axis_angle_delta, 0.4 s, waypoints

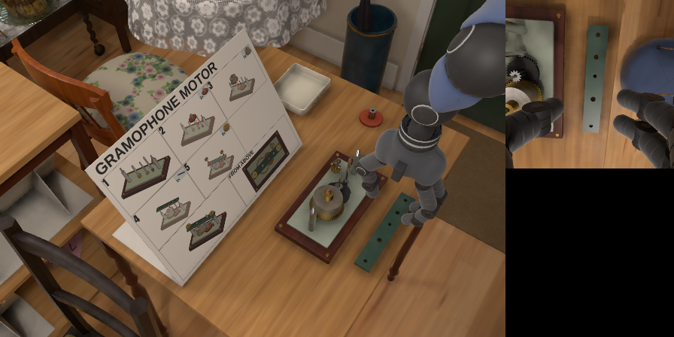R 518 -60 130, 1 0 -100, -99 -12 -1, 55, tips 0 -40 177, 15 38 179, -15 38 178. Base. Camera 361 431 882, 42 -40 -81, -73 -68 -4

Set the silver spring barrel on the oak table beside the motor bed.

position: 7.1 2.6 2.3; rotation: -0.17 0.66 -0.73 0.8; gripper: 5.5; thumb: 0.0 0.0 0.0; index: 0.0 0.0 0.0; middle: 0.0 0.0 0.0
base: 0.0 0.0 0.0
